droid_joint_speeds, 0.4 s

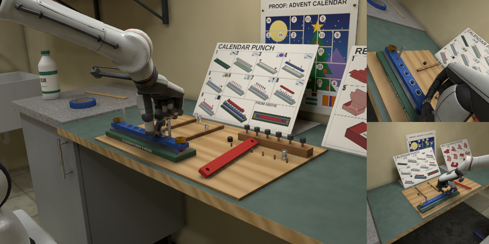R joints 9 -11 127 29 43 -75, 534 36 914, 6 3 -100, 88 47 7, 0, tips 24 51 154, 26 80 156, 9 64 89, -15 61 80, -31 59 72. Torso joints 363. Base. Camera -57 -750 1229, 63 72 -28, 74 -67 -5

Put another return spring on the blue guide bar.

[0.00, 0.00, 0.00, 0.00, 0.00, 0.00, 0.97, 0.001, -0.012, 0.002, -0.001, 0.014, 0.003, 0.000, 0.000, 0.000, 0.000, 0.000, 0.000, 0.000, 0.000, 0.000, 0.000, 0.000, 0.000, 0.000]
